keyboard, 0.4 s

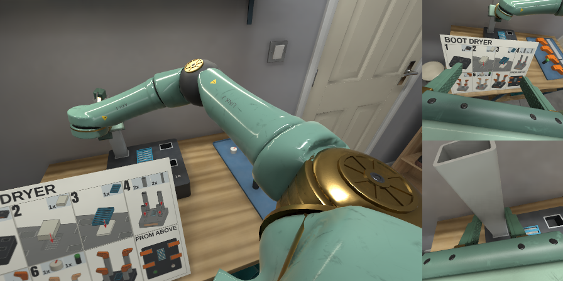R -344 355 565, -25 57 78, 95 -1 32, 43. L -299 195 52, -2 57 82, 100 -3 4, 110. Base. Head -58 36. Camera 560, 0 59 81, 100 0 0

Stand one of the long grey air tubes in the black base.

R> f10 x10
